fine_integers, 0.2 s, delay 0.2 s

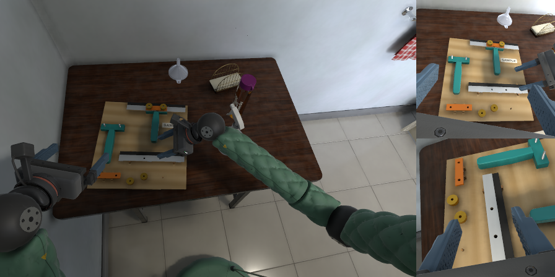R 656 -75 138, 36 67 -65, 88 -47 0, 62. L 627 140 365, 62 -54 -57, -65 -76 0, 110. Base. Camera 307 61 906, 34 -34 -88, -53 -84 12
65604,-7548,13810,-21649,-12956,-9940,6198,62745,13974,36456,23689,-8763,12430,11000,0,0,0

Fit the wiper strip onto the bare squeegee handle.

66277,-8583,7819,-22236,-12761,-9720,6198,62749,13979,36468,23684,-8761,12434,11000,-5,-2,-3
